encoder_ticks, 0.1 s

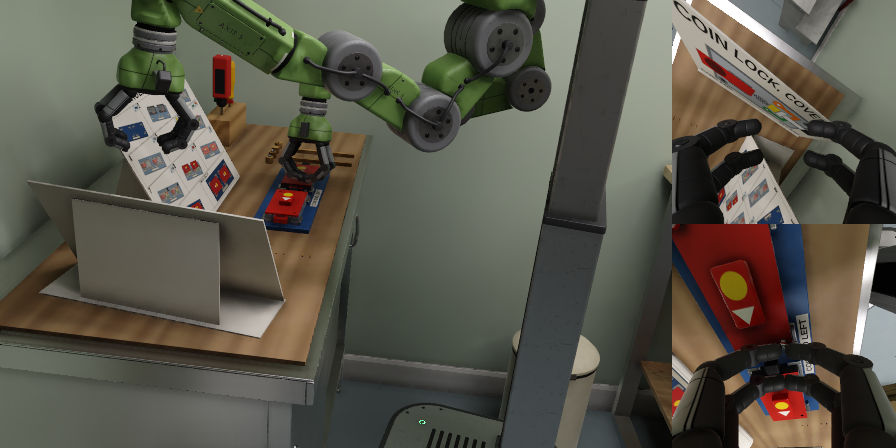R joints -27 -18 81 47 143 132 -19, 450 46 49, 0 21 -98, -100 -2 0, 3, tips 18 -10 131, 18 9 131, -18 6 130, -18 -6 130. L joints 39 39 70 13 118 150 -60, 522 559 265, 11 9 -99, 75 65 14, 45, tips 18 31 131, 18 -30 131, -18 -30 131, -18 29 130. Torso joints 740. Base. Camera -54 1448 621, 26 -87 -41, -95 -32 6
1738,1843,2975,2582,3674,3547,1833,3,18,-10,131,18,9,131,-18,6,130,-18,-6,130,2495,2496,2841,2192,3390,3758,1362,45,18,31,131,18,-30,131,-18,-30,131,-18,29,130,740,0,0,2048

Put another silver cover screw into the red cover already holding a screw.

1738,1844,2973,2582,3675,3545,1835,0,18,-5,128,18,2,127,-18,2,127,-18,-1,128,2495,2496,2841,2192,3390,3758,1362,45,18,30,131,18,-30,131,-18,-29,130,-18,29,130,740,0,0,2048
